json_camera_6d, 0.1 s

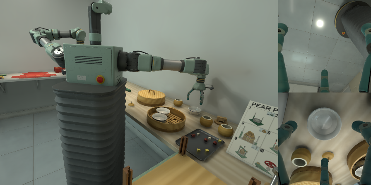R 467 62 1089, -6 95 31, -80 14 -58, 114, tips 0 -65 147, 56 33 147, -56 33 147. L -495 -253 1161, -5 95 30, 99 9 -12, 142, tips 0 82 147, 71 -41 147, -71 -41 147. Base. Camera 490, 5 -95 -30
{"right": {"position": [0.467, 0.062, 1.089], "rotation": [0.593, 0.278, -0.755, -0.803, 0.140, -0.579], "gripper": 0.114, "thumb": [0.000, -0.065, 0.147], "index": [0.056, 0.033, 0.147], "middle": [-0.056, 0.033, 0.147]}, "left": {"position": [-0.495, -0.253, 1.161], "rotation": [0.144, -0.293, 0.945, 0.988, 0.095, -0.121], "gripper": 0.142, "thumb": [0.000, 0.082, 0.147], "index": [0.071, -0.041, 0.147], "middle": [-0.071, -0.041, 0.147]}, "base": [0.000, 0.000, 0.000]}

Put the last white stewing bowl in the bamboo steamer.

{"right": {"position": [0.465, 0.075, 1.092], "rotation": [0.594, 0.278, -0.755, -0.803, 0.139, -0.580], "gripper": 0.115, "thumb": [0.000, -0.066, 0.147], "index": [0.057, 0.033, 0.147], "middle": [-0.056, 0.033, 0.147]}, "left": {"position": [-0.495, -0.253, 1.162], "rotation": [0.143, -0.293, 0.945, 0.988, 0.094, -0.121], "gripper": 0.142, "thumb": [0.000, 0.082, 0.147], "index": [0.071, -0.041, 0.147], "middle": [-0.071, -0.041, 0.147]}, "base": [0.000, 0.000, 0.000]}
